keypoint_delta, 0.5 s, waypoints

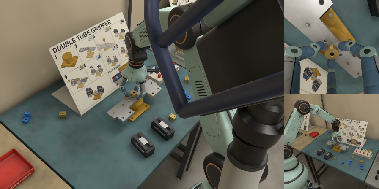R 32 794 843, 1 100 -1, -34 0 -94, 33, tips 0 -25 147, 21 12 146, -22 12 147. Base. Camera 889, 6 69 72, 100 -8 0

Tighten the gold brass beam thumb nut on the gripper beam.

R500500500475500498524500502t500500500i500500500m499500500 B500500500
